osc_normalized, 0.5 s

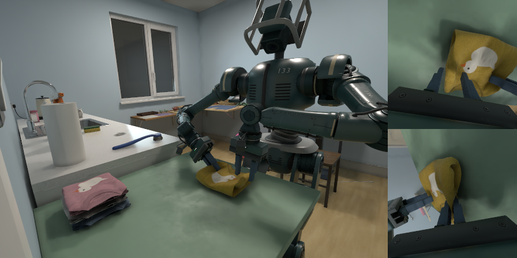R 386 -67 866, -1 77 -63, 1 -63 -77, 8. L 384 56 883, 0 -12 -99, 2 -99 12, 42. Base. Camera 897 369 1182, -66 -71 -23, -72 69 -5

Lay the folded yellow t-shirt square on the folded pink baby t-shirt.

[0.000, 0.000, 0.000, 0.000, 0.000, 0.000, 0.89, -0.001, -0.018, -0.073, -0.004, 0.000, -0.003, 0.24, 0.000, 0.000, 0.000]
